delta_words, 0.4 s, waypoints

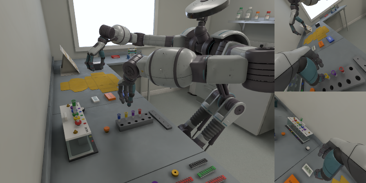R -273 300 1092, 0 100 0, -72 0 -70, 52, tips 21 22 153, 33 94 154, 9 94 154. L -53 403 787, -1 100 0, 53 0 -85, 24, tips 22 -36 153, 34 -80 154, 9 -81 154. Base. Camera 544, 0 40 92, 100 -1 0

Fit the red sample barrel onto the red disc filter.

R right 0 tipaway 0 close 1t500500500i500500500m500499500 L right 70 down 38 away 31 tipaway 2 cw 2 tipleft 1 open 1t500500500i500500500m500500500 B500500500
